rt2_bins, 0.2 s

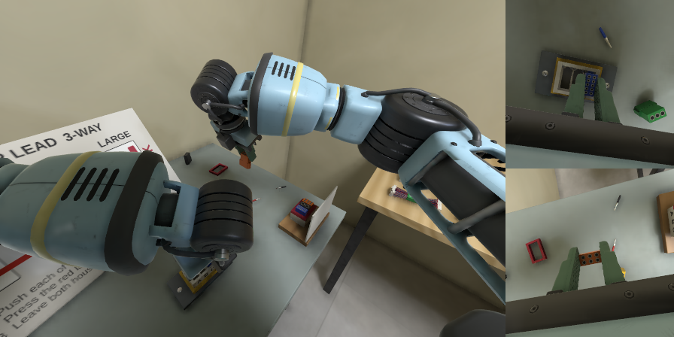R 646 -140 159, 30 -35 -89, -85 -53 -8, 27. L 452 7 56, 36 21 -91, 50 -87 0, 14. Base. Camera 229 -26 420, 77 -24 -59, -30 -95 0

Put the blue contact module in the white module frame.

0 128 128 128 128 128 128 203 127 128 126 128 128 128 232 128 128 128
